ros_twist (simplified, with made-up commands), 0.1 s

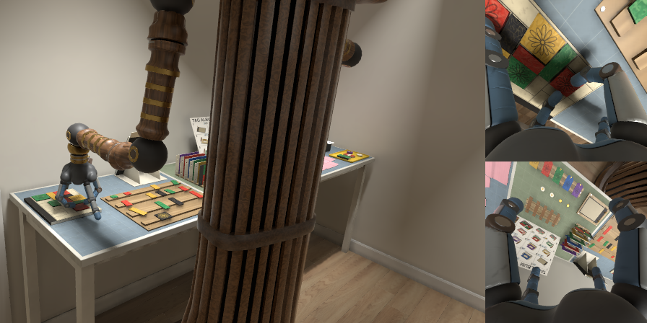R 534 -402 1246, 0 0 -100, 0 100 0, 195, tips 0 -110 179, 109 0 179, 0 109 179, -109 0 179. L 458 410 823, 3 1 -100, 24 -97 0, 31, tips 0 25 163, 143 0 161, 0 -25 163, -142 0 161. Base. Camera -936 681 1470, 77 -56 -29, -56 -82 11

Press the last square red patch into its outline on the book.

right_twist: {linear: {x: 0.000, y: 0.000, z: 0.000}, angular: {x: 0.00, y: 0.00, z: 0.00}}
right_gripper: {position: 0.195}
right_thumb: {thumb_x: 0.000, thumb_y: 0.000, thumb_z: 0.000}
right_index: {index_x: 0.000, index_y: 0.000, index_z: 0.000}
right_middle: {middle_x: 0.000, middle_y: 0.000, middle_z: 0.000}
right_ring: {ring_x: 0.000, ring_y: 0.000, ring_z: 0.000}
left_twist: {linear: {x: -0.001, y: -0.004, z: -0.022}, angular: {x: 0.00, y: 0.00, z: 0.00}}
left_gripper: {position: 0.027}
left_thumb: {thumb_x: 0.000, thumb_y: 0.000, thumb_z: 0.000}
left_index: {index_x: 0.000, index_y: 0.000, index_z: 0.000}
left_middle: {middle_x: 0.000, middle_y: 0.000, middle_z: 0.000}
left_ring: {ring_x: 0.000, ring_y: 0.000, ring_z: 0.000}
cmd_vel: {linear: {x: 0.000, y: 0.000}, angular: {z: 0.00}}
